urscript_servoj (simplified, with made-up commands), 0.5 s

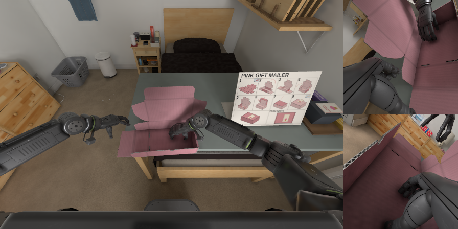R joints 42 32 -67 91 74 -54 -41, 452 -36 815, 0 1 -100, 10 100 1, 56, tips 13 4 104, 17 73 105, 3 73 105, -10 74 102, -23 87 85. L joints 22 72 -44 114 81 -36 -18, 446 250 906, 7 -12 -99, -68 72 -13, 81, tips 13 11 103, 18 -88 105, 3 -89 106, -11 -91 102, -23 -88 86. Torso joints 774. Base. Head 0 52. Camera 126 2 1437, 62 0 -79, 0 -100 0
right: servoj([0.7271, 0.5582, -1.1671, 1.5845, 1.2915, -0.9440, -0.7155])
right: rq_move(77)
right: set_thumb([0.013, 0.004, 0.104])
right: set_index([0.017, 0.073, 0.105])
right: set_middle([0.003, 0.073, 0.105])
right: set_ring([-0.010, 0.074, 0.102])
right: set_little([-0.023, 0.087, 0.085])
left: servoj([0.3842, 1.2529, -0.7626, 1.9879, 1.4094, -0.6278, -0.3195])
left: rq_move(0)
left: set_thumb([0.013, 0.011, 0.103])
left: set_index([0.018, -0.088, 0.105])
left: set_middle([0.003, -0.089, 0.106])
left: set_ring([-0.011, -0.091, 0.102])
left: set_little([-0.023, -0.088, 0.086])
set_torso([0.774])
set_base([0.000, 0.000, 0.0000])
set_head([0.0008, 0.9067])

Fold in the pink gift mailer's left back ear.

right: servoj([0.7163, 0.5521, -1.1694, 1.5583, 1.2985, -0.9306, -0.7428])
right: rq_move(84)
right: set_thumb([0.012, 0.007, 0.104])
right: set_middle([0.003, 0.074, 0.105])
right: set_little([-0.023, 0.084, 0.088])
left: servoj([0.4341, 1.1496, -0.7610, 1.7942, 1.4685, -0.6702, -0.3930])
left: rq_move(1)
left: set_index([0.018, -0.089, 0.104])
left: set_ring([-0.011, -0.090, 0.102])
set_torso([0.773])
set_base([0.000, 0.000, 0.0001])
